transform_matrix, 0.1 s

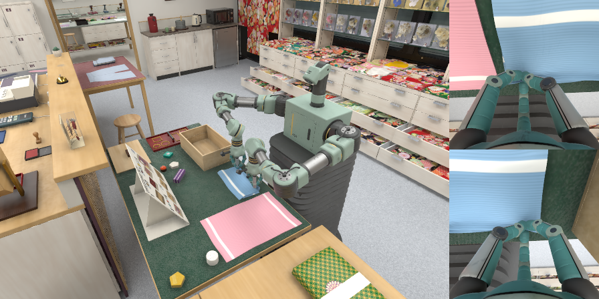R 348 -222 31, -1 0 -100, -55 -84 1, 2, tips 0 -2 147, 6 7 146, -13 8 147. L 358 -40 31, 0 0 -100, 44 -90 0, 2, tips 0 1 147, 7 -7 147, -14 -9 146. Base. Camera 998 865 972, -39 -74 -55, -87 49 -4
right matrix: 0.835 -0.550 -0.005 0.348 -0.550 -0.835 -0.003 -0.222 -0.003 0.005 -1.000 0.031; gripper: 0.002; thumb: 0.000 -0.002 0.147; index: 0.006 0.007 0.146; middle: -0.013 0.008 0.147
left matrix: 0.896 0.445 -0.002 0.358 0.445 -0.896 0.002 -0.040 -0.001 -0.003 -1.000 0.031; gripper: 0.002; thumb: 0.000 0.001 0.147; index: 0.007 -0.007 0.147; middle: -0.014 -0.009 0.146
base: 0.000 0.000 0.000

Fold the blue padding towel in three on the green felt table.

right matrix: 0.831 -0.557 -0.005 0.344 -0.557 -0.831 -0.003 -0.222 -0.002 0.005 -1.000 0.026; gripper: 0.000; thumb: 0.000 0.011 0.139; index: -0.007 -0.004 0.137; middle: 0.002 -0.001 0.138
left matrix: 0.896 0.444 -0.004 0.355 0.444 -0.896 0.002 -0.039 -0.002 -0.004 -1.000 0.026; gripper: 0.000; thumb: 0.000 -0.011 0.140; index: -0.007 0.004 0.138; middle: 0.000 -0.001 0.139
